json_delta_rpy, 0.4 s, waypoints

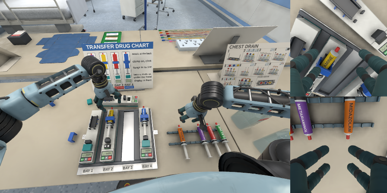R 329 -286 107, 14 -2 -99, 18 98 0, 32, tips 19 -24 131, 19 24 131, -19 24 131, -19 -24 131. L 489 79 127, -7 -3 -100, 40 -92 0, 69, tips 19 42 131, 19 -43 131, -19 -42 131, -19 42 131. Base. Camera 126 -19 611, 59 -14 -79, -24 -97 0

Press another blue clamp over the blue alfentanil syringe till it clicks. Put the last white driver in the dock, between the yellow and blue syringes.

{"right": {"position": {"x": -87.4, "y": -117.9, "z": -38.2}, "rotation": {"roll": 1.3, "pitch": 8.3, "yaw": 0.3}, "thumb": {"thumb_x": 0.0, "thumb_y": -0.2, "thumb_z": 0.0}, "index": {"index_x": 0.0, "index_y": 0.5, "index_z": 0.1}, "middle": {"middle_x": 0.0, "middle_y": 0.5, "middle_z": 0.1}, "ring": {"ring_x": 0.0, "ring_y": 0.1, "ring_z": -0.1}}, "left": {"position": {"x": 51.1, "y": -17.6, "z": -7.2}, "rotation": {"roll": 1.5, "pitch": -2.4, "yaw": 31.5}, "thumb": {"thumb_x": 0.0, "thumb_y": 0.5, "thumb_z": -0.2}, "index": {"index_x": 0.0, "index_y": 0.2, "index_z": 0.0}, "middle": {"middle_x": 0.0, "middle_y": -0.3, "middle_z": 0.0}, "ring": {"ring_x": 0.0, "ring_y": -0.5, "ring_z": -0.1}}, "base": {"forward": 0.1, "left": 0.0, "turn_left": 0.0}}
